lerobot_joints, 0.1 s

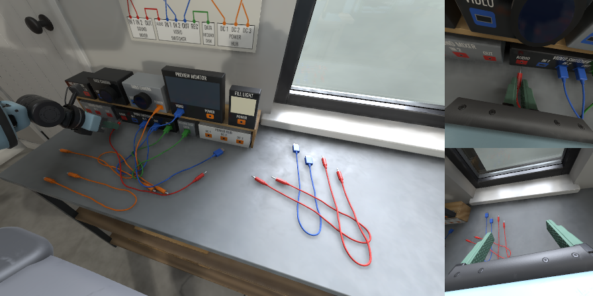R joints 128 80 -63 129 80 -79 42, 505 -343 264, 69 11 -71, 15 -99 -1, 110. L joints 139 81 -122 89 92 -29 1, 601 552 26, 68 -8 -72, -12 -99 0, 10. Torso joints 275. Base. Head 17 46. Camera 230 24 432, 67 21 -72, 29 -96 0
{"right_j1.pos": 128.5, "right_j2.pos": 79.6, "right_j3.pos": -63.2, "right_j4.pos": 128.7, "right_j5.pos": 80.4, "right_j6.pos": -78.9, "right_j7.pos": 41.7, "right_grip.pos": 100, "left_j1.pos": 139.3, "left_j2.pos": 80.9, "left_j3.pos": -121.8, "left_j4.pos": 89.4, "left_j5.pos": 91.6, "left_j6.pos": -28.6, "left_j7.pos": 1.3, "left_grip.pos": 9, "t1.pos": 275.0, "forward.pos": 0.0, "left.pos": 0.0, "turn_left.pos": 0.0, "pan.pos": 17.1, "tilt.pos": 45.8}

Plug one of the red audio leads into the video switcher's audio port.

{"right_j1.pos": 128.5, "right_j2.pos": 79.6, "right_j3.pos": -63.2, "right_j4.pos": 128.8, "right_j5.pos": 80.4, "right_j6.pos": -78.9, "right_j7.pos": 41.7, "right_grip.pos": 100, "left_j1.pos": 139.3, "left_j2.pos": 80.9, "left_j3.pos": -121.8, "left_j4.pos": 89.5, "left_j5.pos": 91.3, "left_j6.pos": -28.4, "left_j7.pos": 1.5, "left_grip.pos": 0, "t1.pos": 275.0, "forward.pos": 0.0, "left.pos": 0.0, "turn_left.pos": 0.0, "pan.pos": 17.1, "tilt.pos": 45.8}
